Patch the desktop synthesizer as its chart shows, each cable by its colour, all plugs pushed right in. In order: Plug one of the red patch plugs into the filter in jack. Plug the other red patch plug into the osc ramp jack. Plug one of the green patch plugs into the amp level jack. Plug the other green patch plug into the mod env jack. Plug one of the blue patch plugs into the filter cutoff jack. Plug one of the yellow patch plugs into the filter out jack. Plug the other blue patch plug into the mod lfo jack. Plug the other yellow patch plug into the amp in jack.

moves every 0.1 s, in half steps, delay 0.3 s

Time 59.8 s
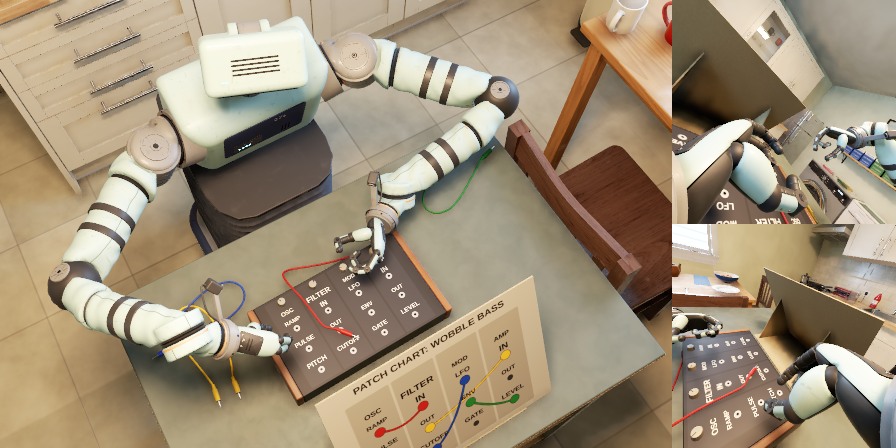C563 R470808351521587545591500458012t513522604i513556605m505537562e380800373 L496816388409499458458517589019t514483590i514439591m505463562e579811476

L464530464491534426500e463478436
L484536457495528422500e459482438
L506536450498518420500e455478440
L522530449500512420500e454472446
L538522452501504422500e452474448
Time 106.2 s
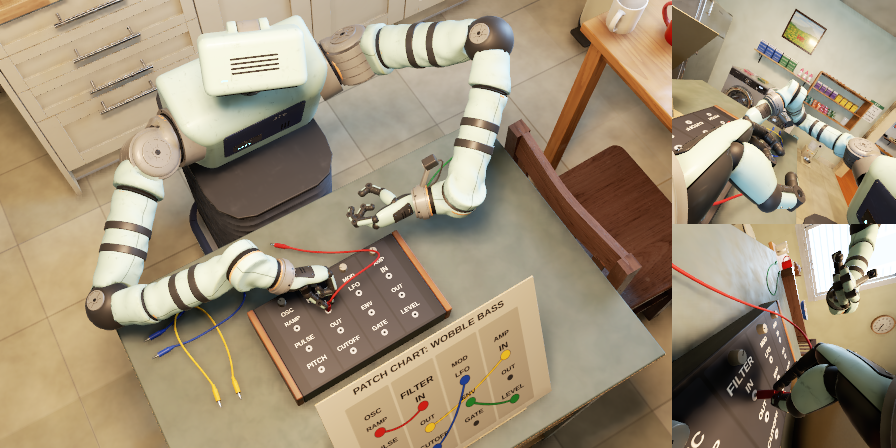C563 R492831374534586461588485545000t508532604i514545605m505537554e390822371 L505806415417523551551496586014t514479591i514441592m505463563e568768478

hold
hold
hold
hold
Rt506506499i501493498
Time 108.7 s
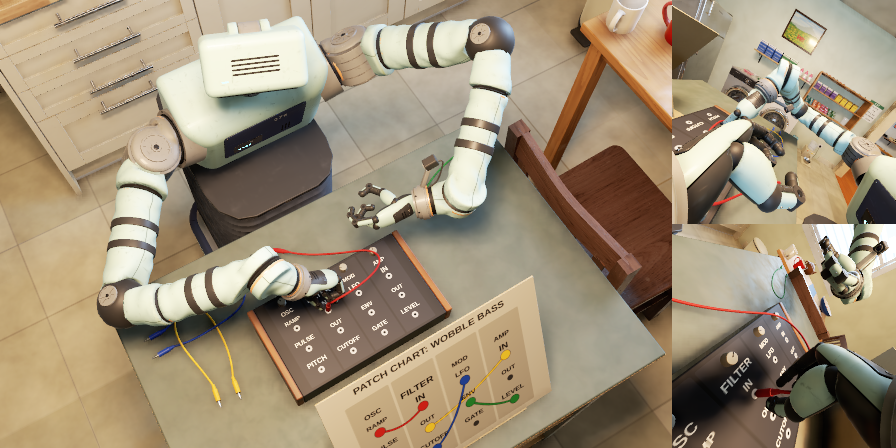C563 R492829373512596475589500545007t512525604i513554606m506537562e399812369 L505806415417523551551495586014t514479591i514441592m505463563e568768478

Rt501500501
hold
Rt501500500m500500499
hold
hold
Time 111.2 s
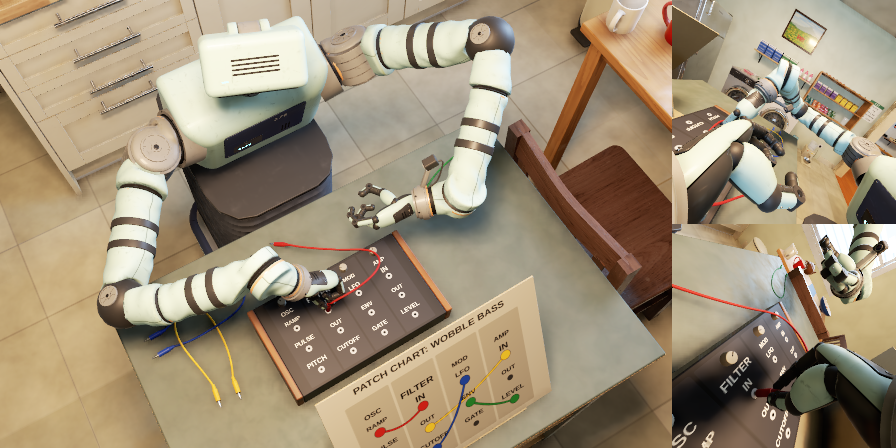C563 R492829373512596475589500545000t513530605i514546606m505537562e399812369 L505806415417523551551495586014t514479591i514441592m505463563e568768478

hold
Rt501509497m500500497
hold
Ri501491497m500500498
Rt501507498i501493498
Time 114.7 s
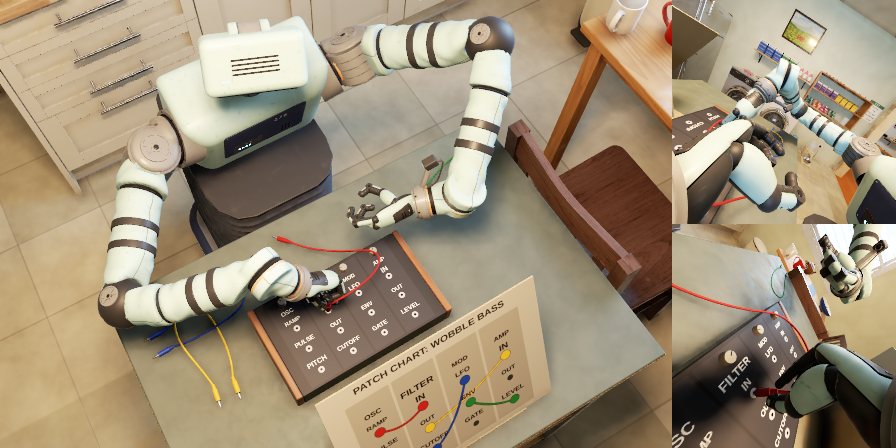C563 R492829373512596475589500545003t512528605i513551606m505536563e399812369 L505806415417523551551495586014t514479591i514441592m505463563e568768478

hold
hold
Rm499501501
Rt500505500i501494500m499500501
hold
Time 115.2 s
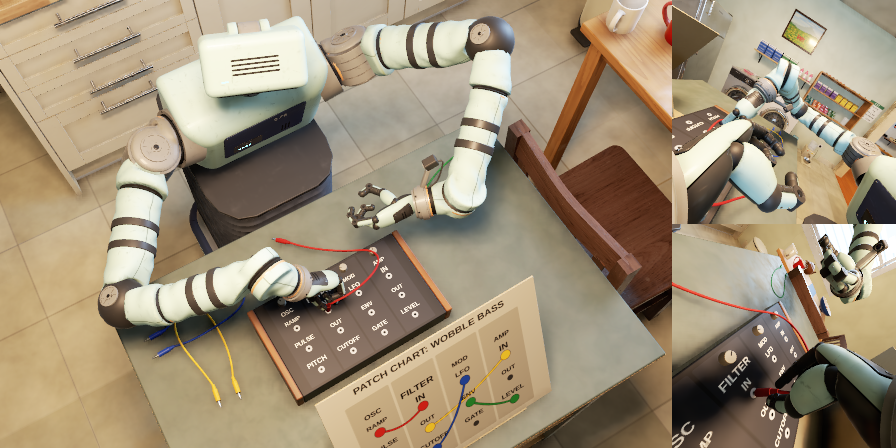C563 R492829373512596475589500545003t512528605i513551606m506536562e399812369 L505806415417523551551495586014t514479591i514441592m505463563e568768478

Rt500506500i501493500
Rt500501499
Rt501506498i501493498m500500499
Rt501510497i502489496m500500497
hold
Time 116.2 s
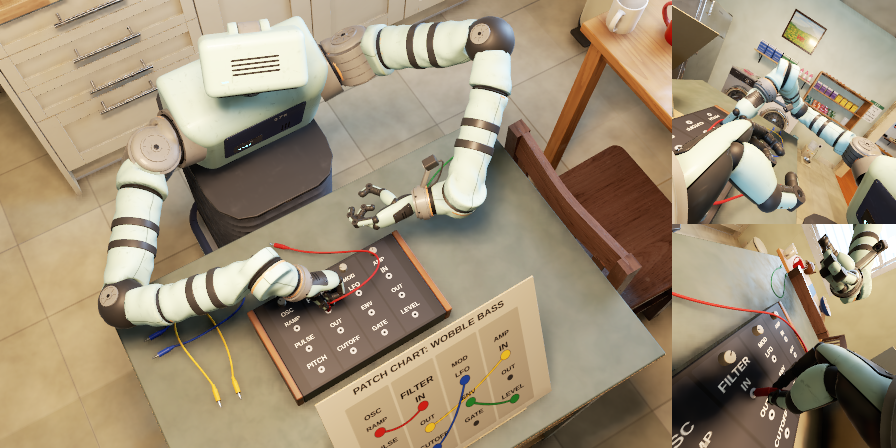C563 R492829373512596475589500545000t512531605i514545606m505536559e399812369 L505806415417523551551495586014t514479591i514441592m505463563e568768478

hold
hold
hold
hold
hold
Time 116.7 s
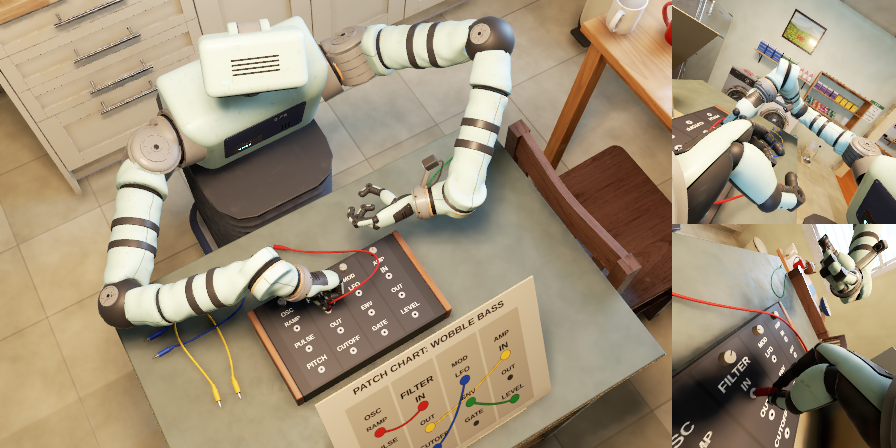C563 R492829373512596475589500545000t513531605i514546606m505537557e399812369 L505806415417523551551495586014t514479591i514441592m505463563e568768478

hold
hold
hold
hold
hold
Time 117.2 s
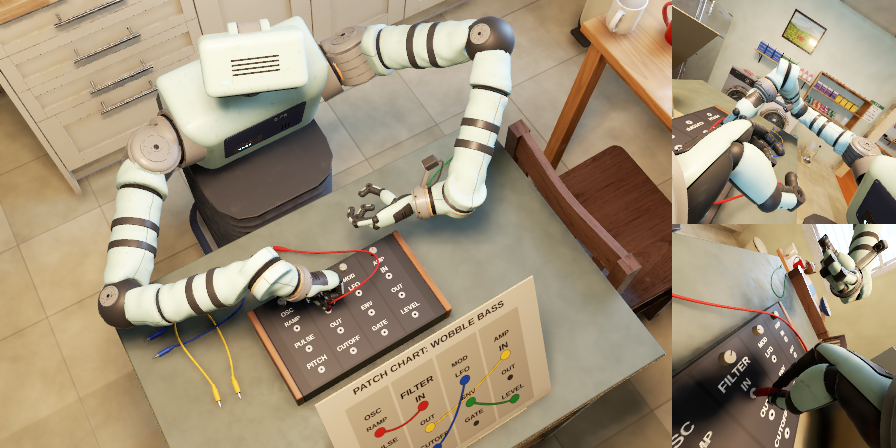C563 R492829373512596475589500545000t513531605i514546606m505537557e399812369 L505806415417523551551495586014t514479591i514441592m505463563e568768478

hold
hold
hold
hold
hold
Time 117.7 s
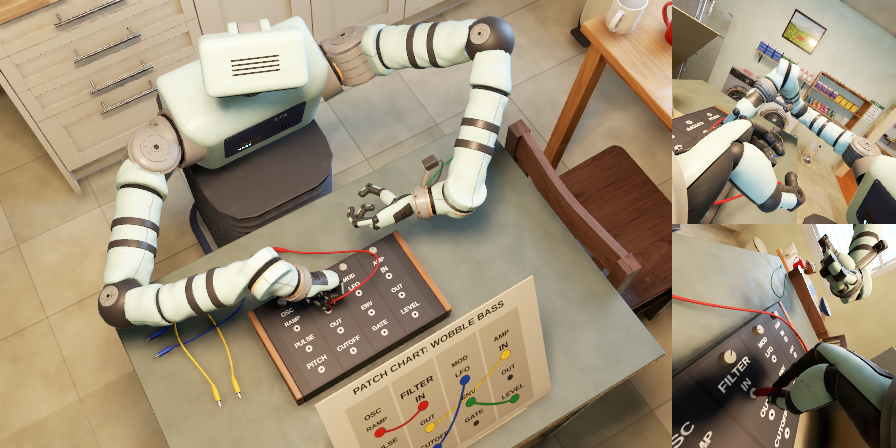C563 R492829373512596475589500545000t513531605i514546606m505537557e399812369 L505806415417523551551495586014t514479591i514441592m505463563e568768478

R498500502
R498502502
R500504502
R500508502
R498510502t501507498i501493498
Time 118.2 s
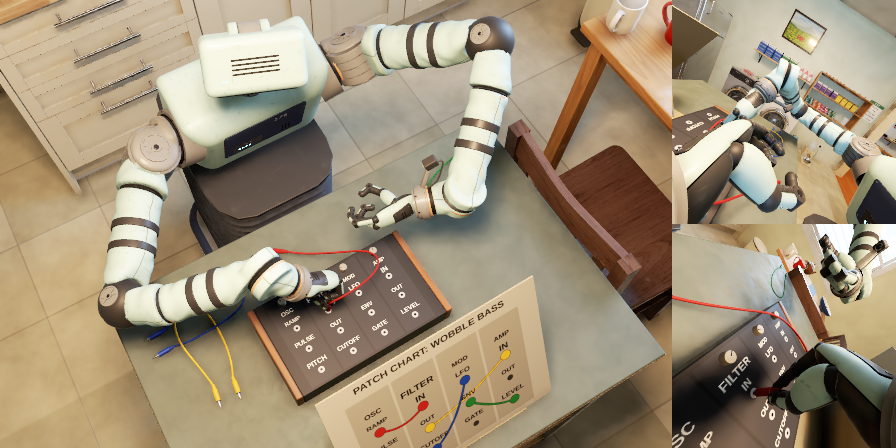C563 R492829373512596475589500545000t513531605i514546606m505537557e399812369 L505806415417523551551495586014t514479591i514441592m505463563e568768478

R498512502t501508498i500492498
R498512500t502509498i501491497
R500512500m500501499
R500512498m500501498
R498512498
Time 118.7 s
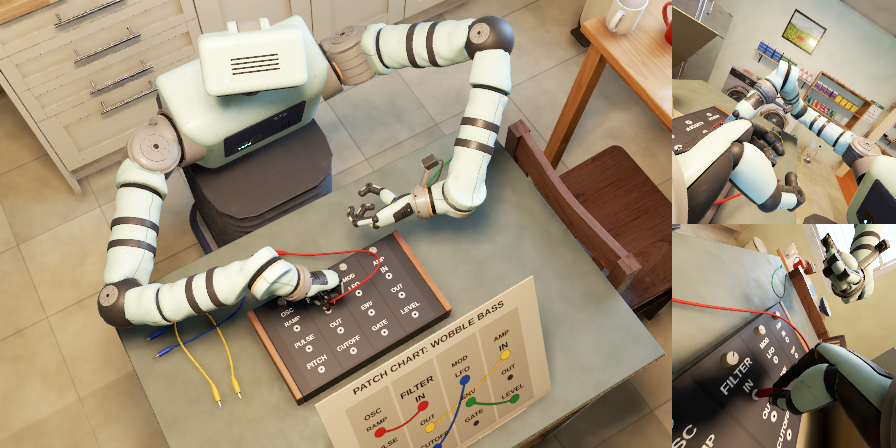C563 R492830373513596475589500545000t511531605i513545606m505537557e399813369 L505806416417523551551496586014t514479591i514441592m505463563e568768478

hold
hold
hold
hold
hold
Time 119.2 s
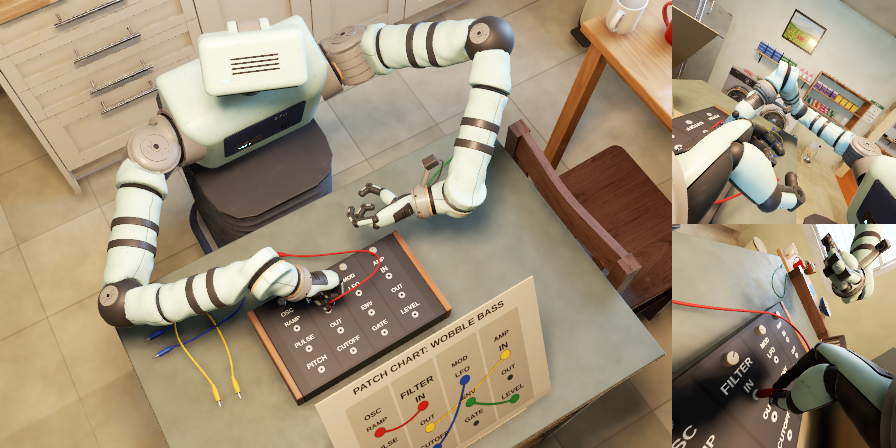C563 R492830373513596475589500545000t510531605i514545606m505538555e399813369 L505806416417523551551496586014t514479591i514441592m505463563e568768478

hold
hold
hold
hold
hold
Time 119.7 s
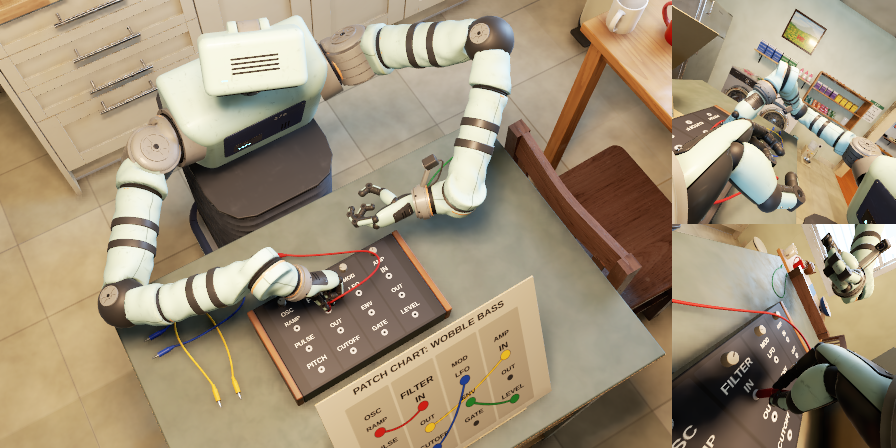C563 R492830373513596475589500545000t510531605i514545606m505538555e399813369 L505806416417523551551496586014t514479591i514441592m505463563e568768478

hold
hold
hold
hold
R496508498
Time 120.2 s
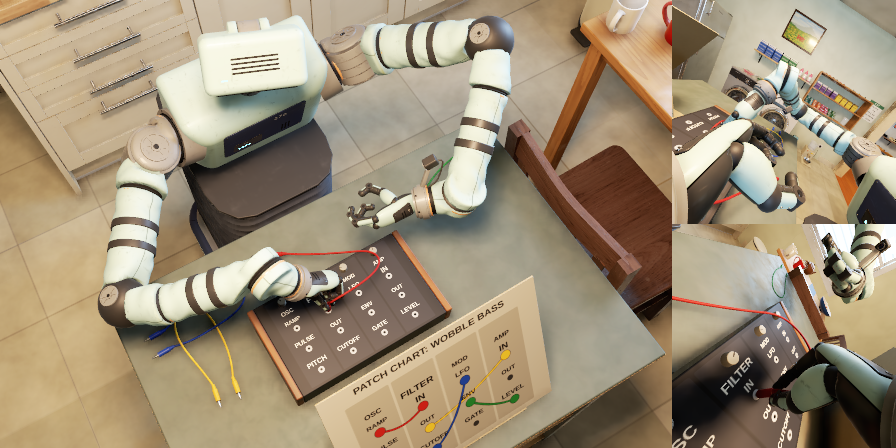C563 R492830373513596475589500545000t510531605i514545606m505538555e399813369 L505806416417523551551496586014t514479591i514441592m505463563e568768478

hold
R496510496
hold
R496512498
hold
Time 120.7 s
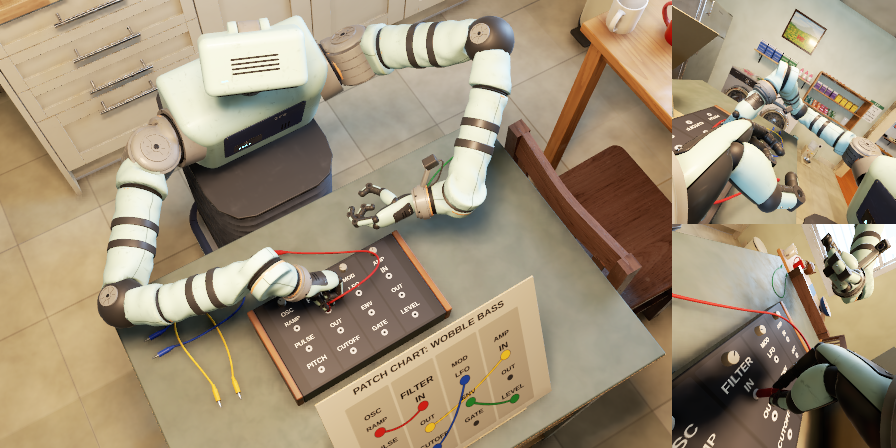C563 R492830373513596475589500545000t510531605i514545606m505538555e399813369 L505806415417523551551496586014t514479591i514441592m505463563e568768478

hold
hold
R498506500
hold
hold
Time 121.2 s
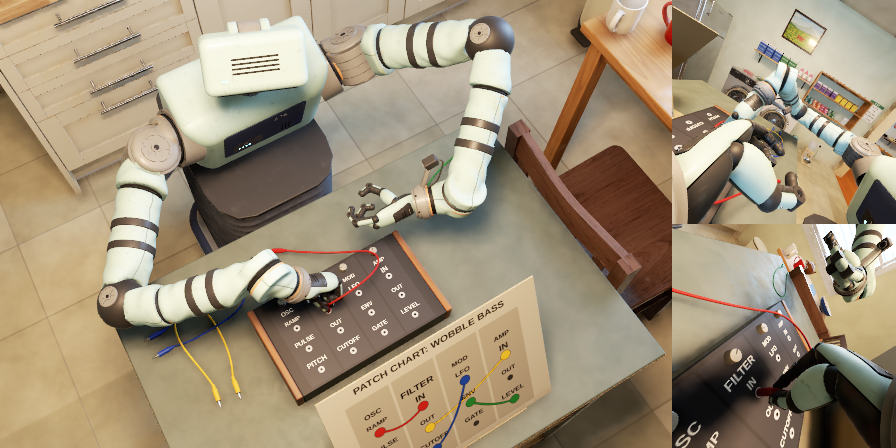C563 R492831373513596475589500545000t511531605i514545606m505538555e398813369 L505806415417523551551496586014t514479591i514441592m505463563e568768478

hold
hold
hold
hold
hold
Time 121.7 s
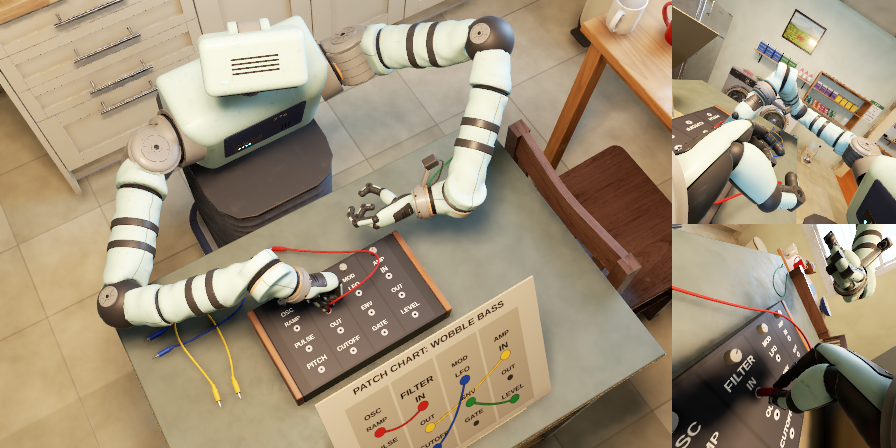C563 R492831373513596475589500545000t511531605i514545606m505538555e399813369 L505806415417523551551496586014t514479591i514441592m505463563e568768478

hold
hold
hold
hold
hold
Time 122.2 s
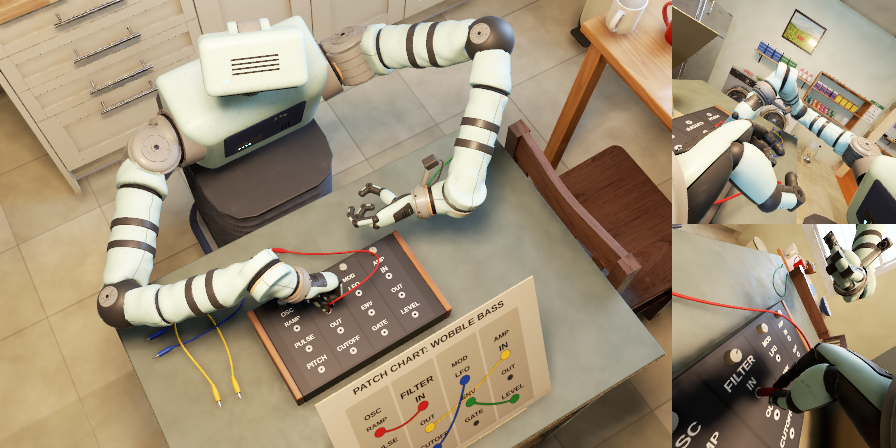C563 R492831373513596475589500545000t511531605i514545606m505538555e399813369 L505806415417523551551496586014t514479591i514441592m505463563e568768478

hold
hold
hold
hold
hold
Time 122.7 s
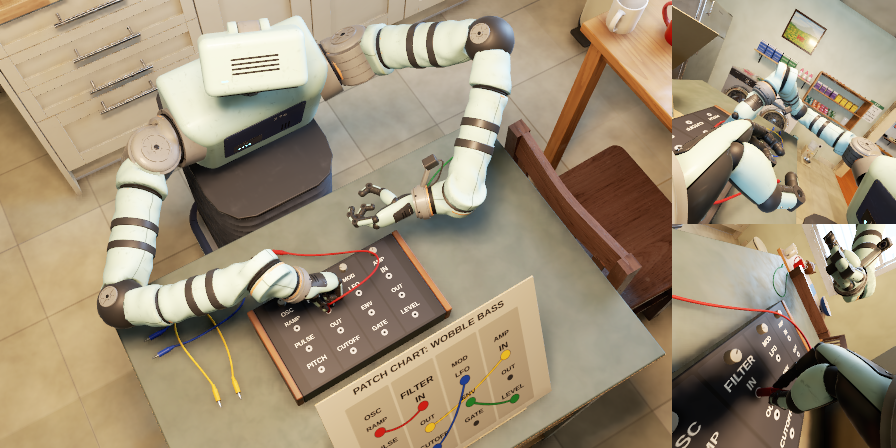C563 R492831373513596475589500545000t511531605i514545606m505538555e399813369 L505806415417523551551496586014t514479591i514441592m505463563e568768478

hold
hold
hold
hold
hold
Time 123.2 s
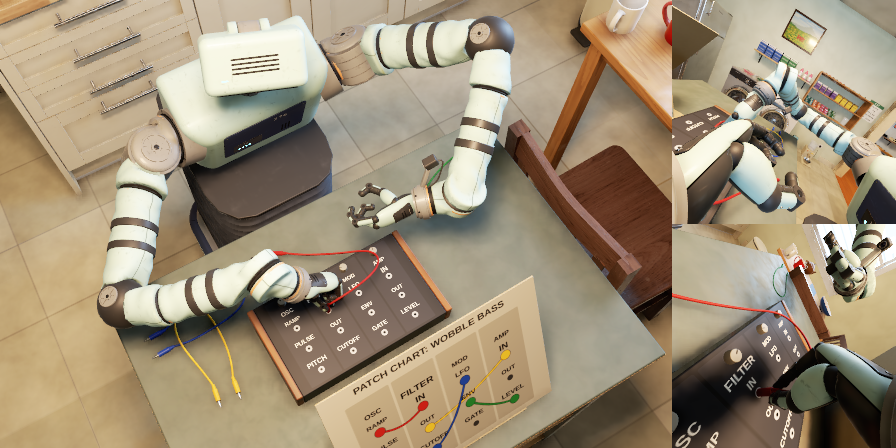C563 R492831373513596475589500545000t511531605i514545606m505538555e399813369 L505806415417523551551496586014t514479591i514441592m505463563e568768478

hold
hold
hold
hold
hold
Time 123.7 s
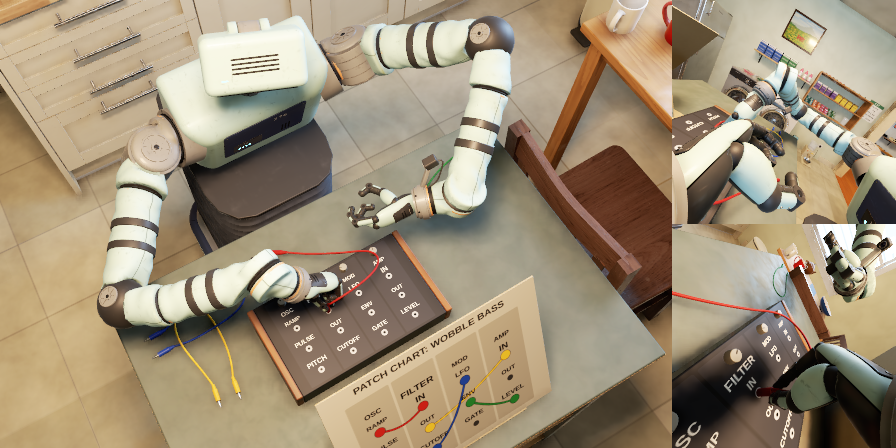C563 R492831373513596475589500545000t511531605i514545606m505538555e399813369 L505806415417523551551496586014t514479591i514441592m505463563e568768478

hold
hold
hold
hold
hold
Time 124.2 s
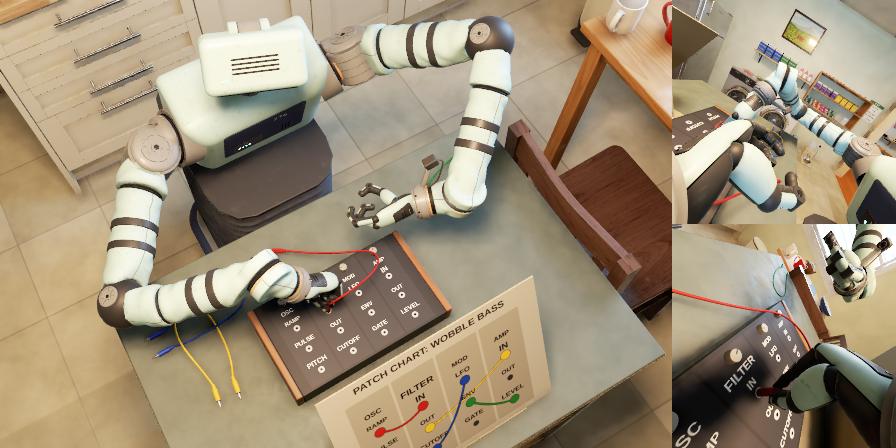C563 R492831373513596475589500545000t511531605i514545606m505538555e399813369 L505806415417523551551496586014t514479591i514441592m505463563e568768478

hold
hold
hold
hold
hold
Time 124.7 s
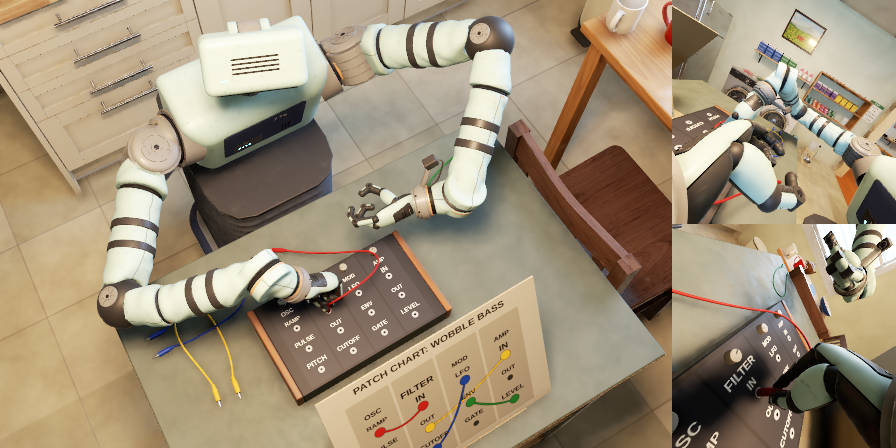C563 R492831373513596475589500545000t511531605i514545606m505538555e399813369 L505806415417523551551496586014t514479591i514441592m505463563e568768478

hold
hold
hold
hold
hold
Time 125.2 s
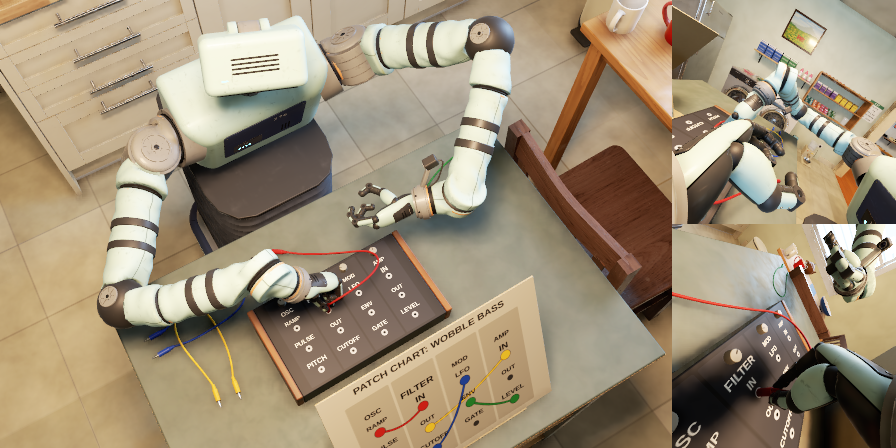C563 R492831373513596475589500545000t511531605i514545606m505538555e399813369 L505806415417523551551496586014t514479591i514441592m505463563e568768478

hold
hold
hold
hold
hold
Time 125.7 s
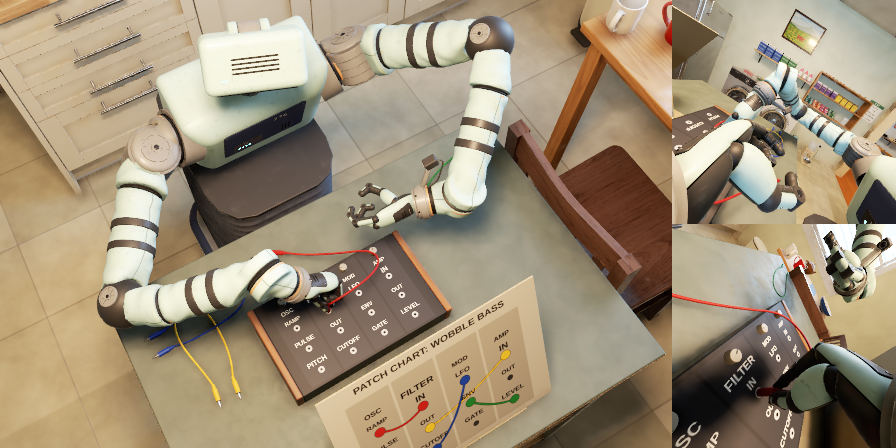C563 R492831373513596475589500545000t511531605i514545606m505538555e399813369 L505806415417523551551496586014t514479591i514441592m505463563e568768478

hold
hold
hold
hold
hold
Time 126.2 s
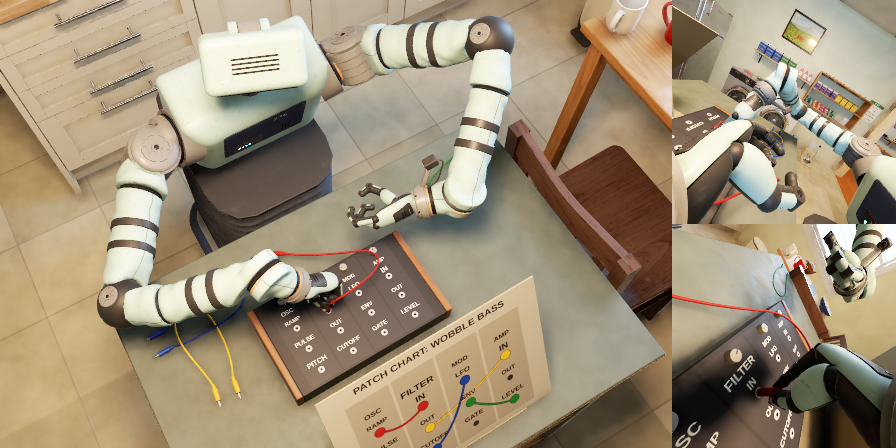C563 R492831373513596475589500545000t511531605i514545606m505538555e399813369 L505806415417523551551496586014t514479591i514441592m505463563e568768478

hold
hold
hold
hold
hold
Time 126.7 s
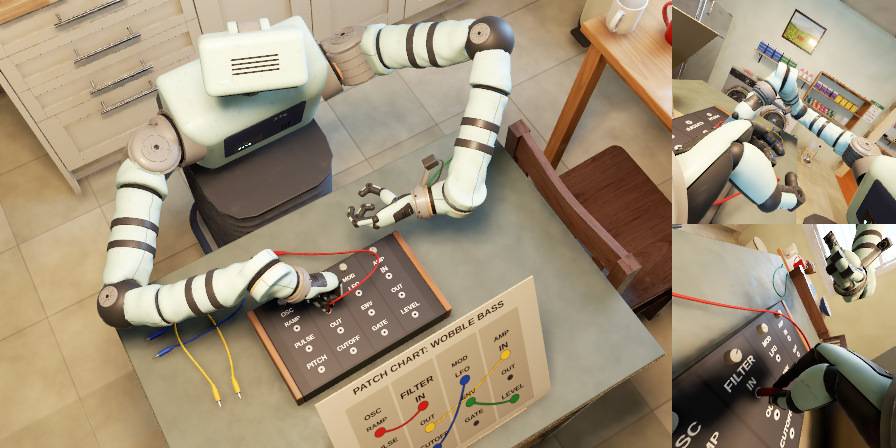C563 R492831373513596475589500545000t511531605i514545606m505538555e399813369 L505806415417523551551496586014t514479591i514441592m505463563e568768478

hold
hold
hold
hold
hold
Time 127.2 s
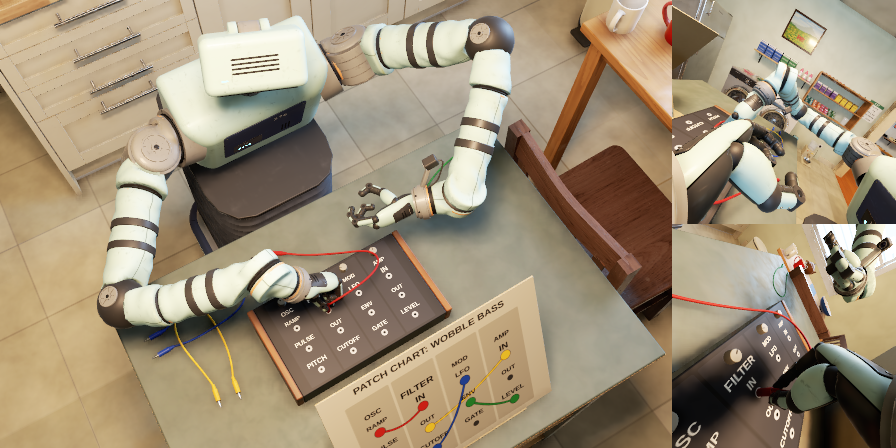C563 R492831373513596475589500545000t511531605i514545606m505538555e399813369 L505806415417523551551496586014t514479591i514441592m505463563e568768478

hold
hold
hold
hold
hold
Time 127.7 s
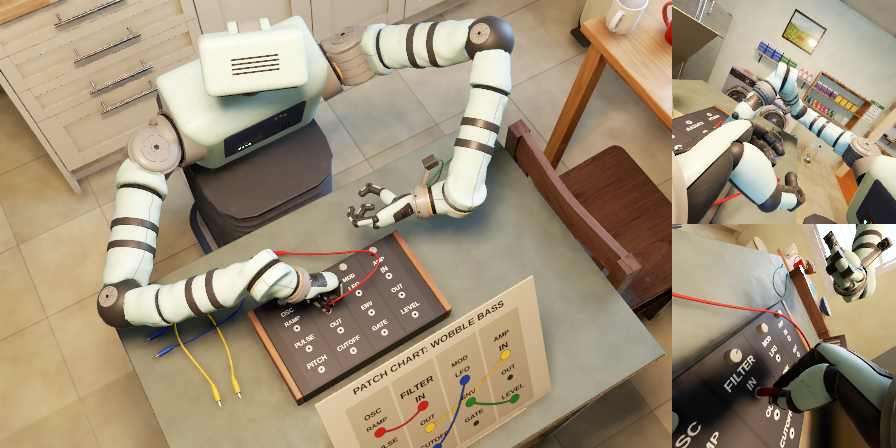C563 R492831373513596475589500545000t511531605i514545606m505538555e399813369 L505806415417523551551496586014t514479591i514441592m505463563e568768478

hold
hold
hold
hold
hold
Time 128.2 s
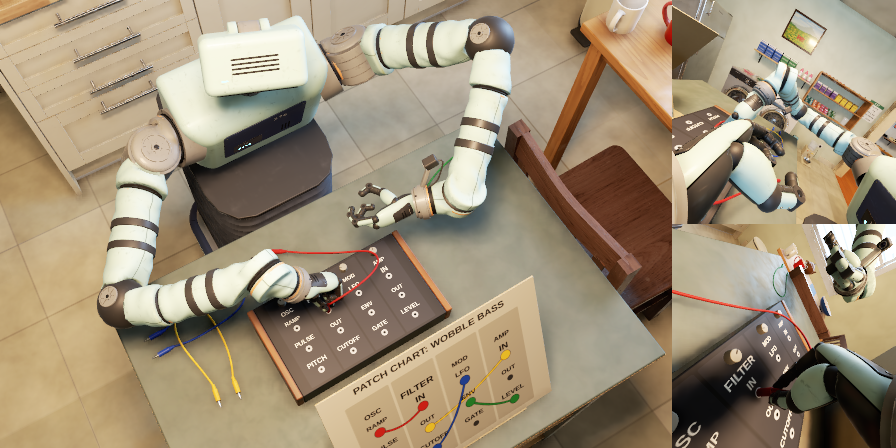C563 R492831373513596475589500545000t511531605i514545606m505538555e399813369 L505806415417523551551496586014t514479591i514441592m505463563e568768478

hold
hold
hold
hold
hold
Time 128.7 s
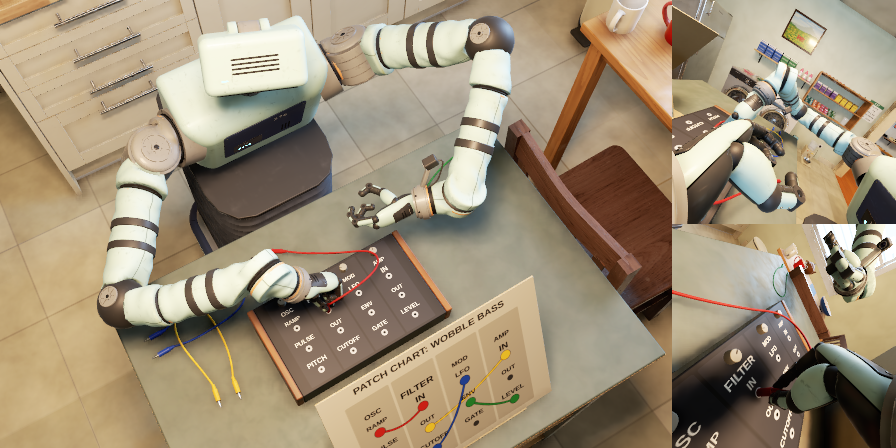C563 R492831373513596475589500545000t511531605i514545606m505538555e399813369 L505806415417523551551496586014t514479591i514441592m505463563e568768478

hold
hold
hold
hold
hold
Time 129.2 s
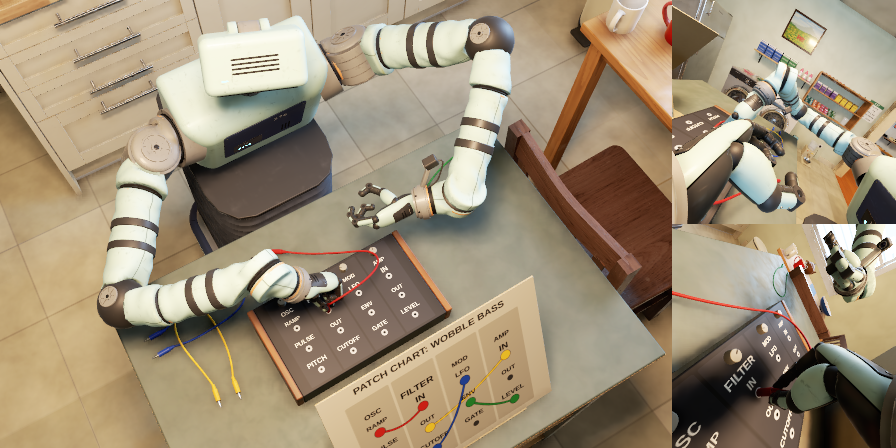C563 R492831373513596475589500545000t511531605i514545606m505538555e399813369 L505806415417523551551496586014t514479591i514441592m505463563e568768478

hold
hold
hold
hold
hold
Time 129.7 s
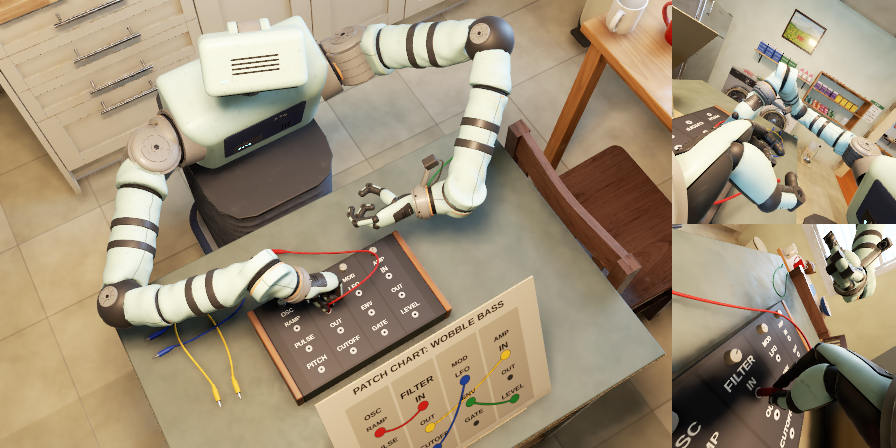C563 R492831373513596475589500545000t511531605i514545606m505538555e399813369 L505806415417523551551496586014t514479591i514441592m505463563e568768478

hold
hold
hold
hold
hold
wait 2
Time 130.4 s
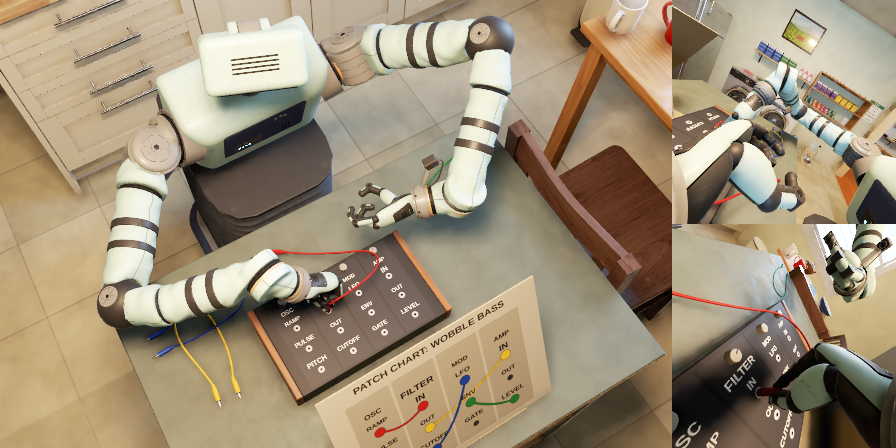C563 R492831373513596475589500545000t511531605i514545606m505538555e399813369 L505806415417523551551496586014t514479591i514441592m505463563e568768478

hold
hold
hold
hold
hold
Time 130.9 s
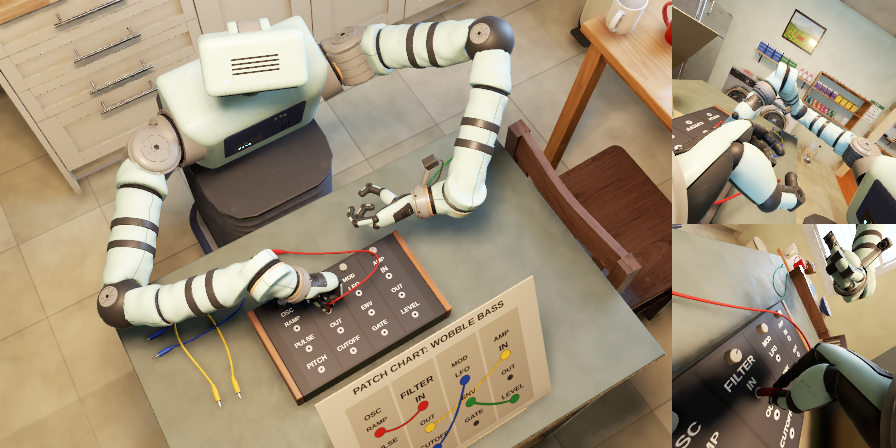C563 R492831373513596475589500545000t511531605i514545606m505538555e399813369 L505806415417523551551496586014t514479591i514441592m505463563e568768478

hold
hold
hold
hold
hold
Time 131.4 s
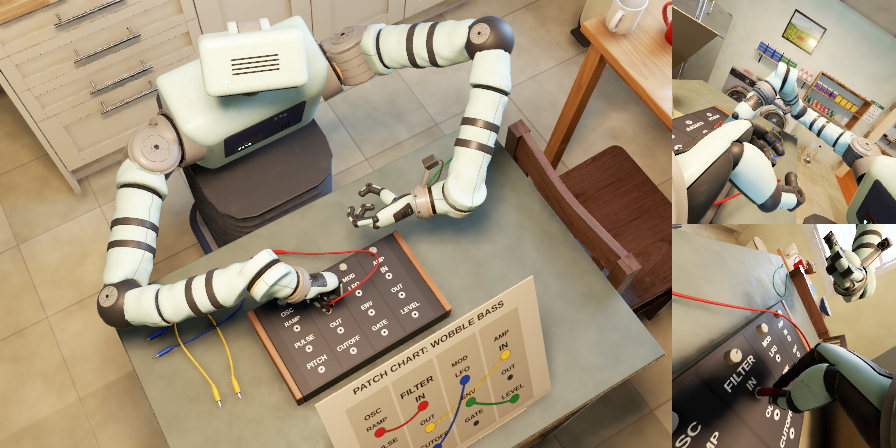C563 R492831373513596475589500545000t511531605i514545606m505538555e399813369 L505806415417523551551496586014t514479591i514441592m505463563e568768478

hold
hold
hold
hold
hold
hold
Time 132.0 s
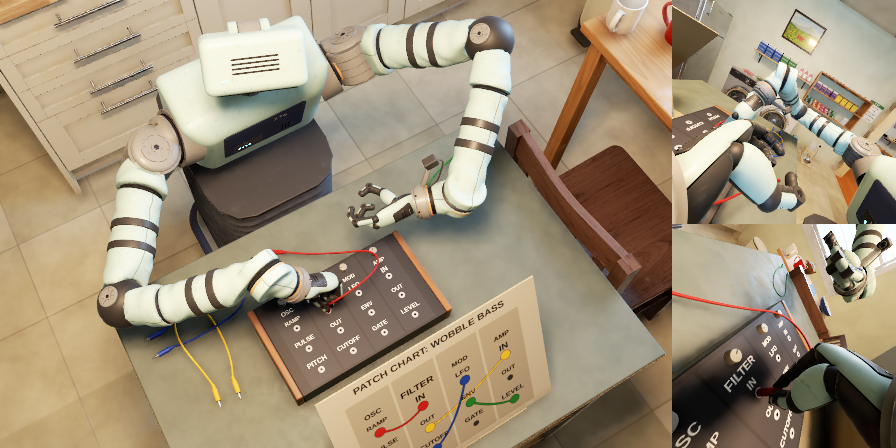C563 R492831373513596475589500545000t511531605i514545606m505538555e399813369 L505806415417523551551496586014t514479591i514441592m505463563e568768478

hold
hold
hold
hold
hold
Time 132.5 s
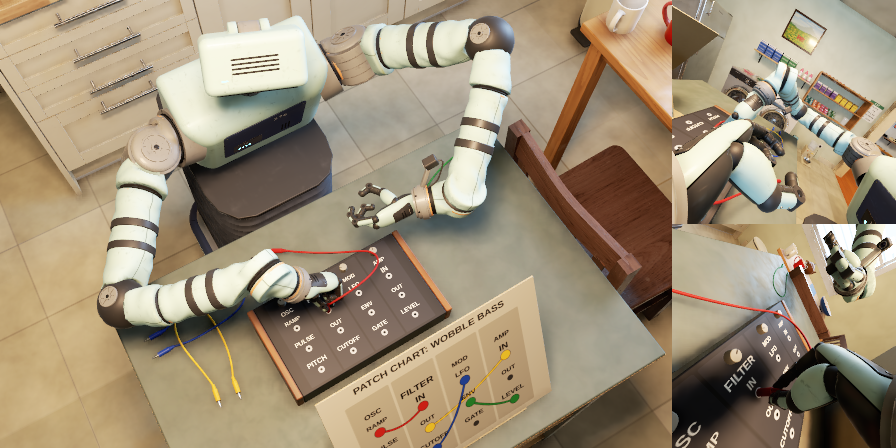C563 R492831373513596475589500545000t511531605i514545606m505538555e399813369 L505806415417523551551496586014t514479591i514441592m505463563e568768478

hold
hold
hold
hold
hold
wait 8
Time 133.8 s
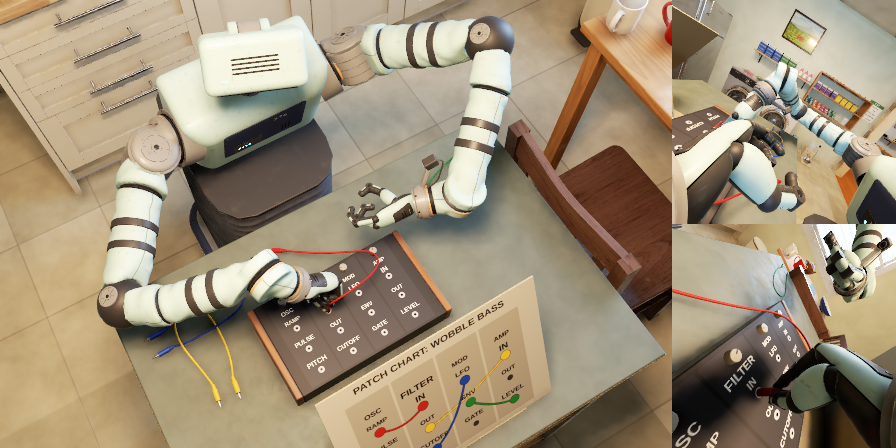C563 R492831373513596475589500545000t511531605i514545606m505538555e399813369 L505806415417523551551496586014t514479591i514441592m505463563e568768478

hold
hold
hold
hold
hold
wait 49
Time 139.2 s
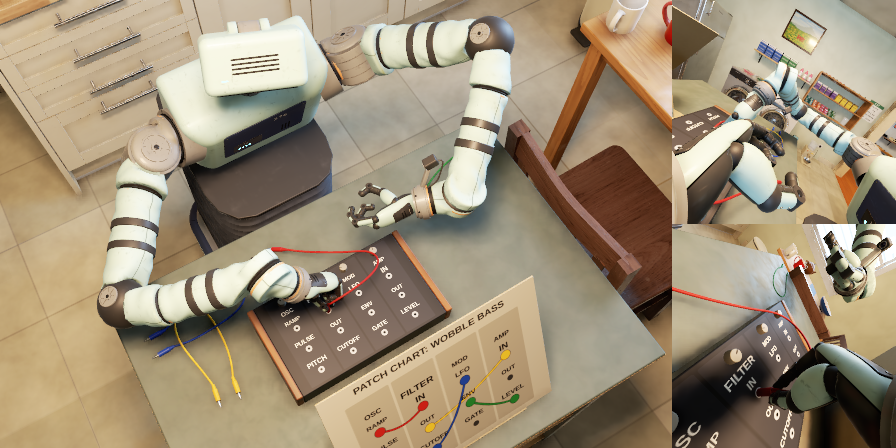C563 R492831373513596475589500545000t511531605i514545606m505538555e399813369 L505806415417523551551496586014t514479591i514441592m505463563e568768478

hold
hold
hold
hold
hold
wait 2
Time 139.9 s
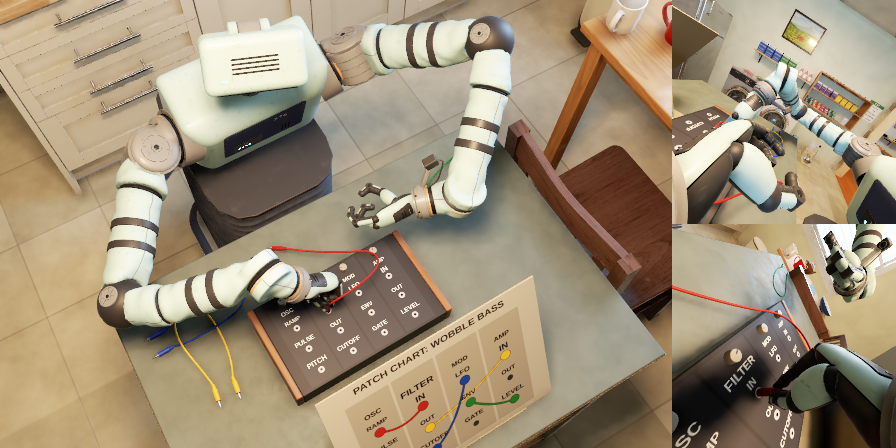C563 R492831373513596475589500545000t511531605i514545606m505538555e399813369 L505806415417523551551496586014t514479591i514441592m505463563e568768478

hold
hold
hold
hold
hold
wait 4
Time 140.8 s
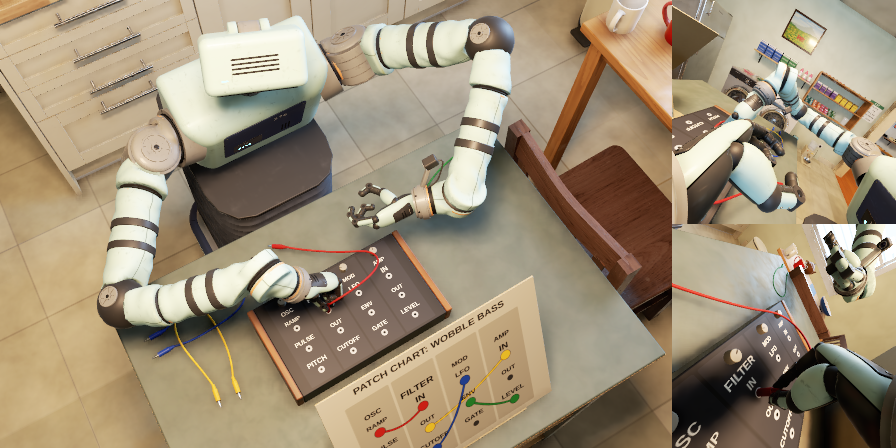C563 R492831373513596475589500545000t511531605i514545606m505538555e399813369 L505806415417523551551496586014t514479591i514441592m505463563e568768478

hold
R500500502m500500499
R500494502500500500500t502505498i500496498m500500501
R500494502t502497499i499505499m500499504
Rt502492499i499511499m500499507
Rt501491500i499511500
R498496504m500500505
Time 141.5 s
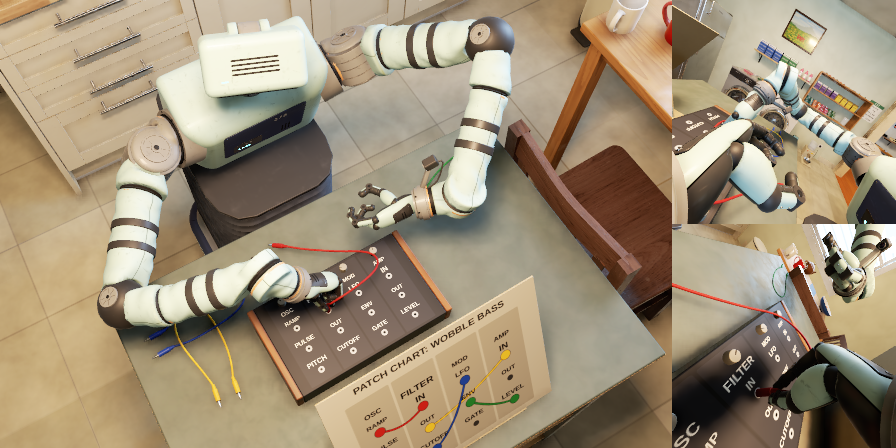C563 R492831373513596475589500545000t511531605i514546606m505537555e399813369 L505806415417523551551495586014t514479591i514441592m505463563e568768478

R498494508
R493488514t500499500i500501500m500501503e502504500
R489478522
R485472529
R482470535502496504500m500500499
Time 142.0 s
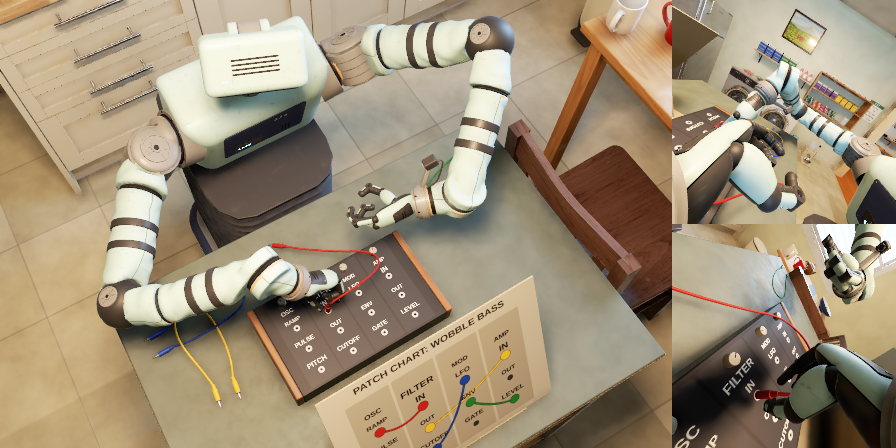C563 R492830374513596475589500545012t512522605i513557605m505536563e399813369 L505806415417523551551495586014t514479591i514441592m505463563e568768478

R480474537502490510500
R478484539503484518500
R478496541507480524500
R478504541507476526500
R478510541507476526500
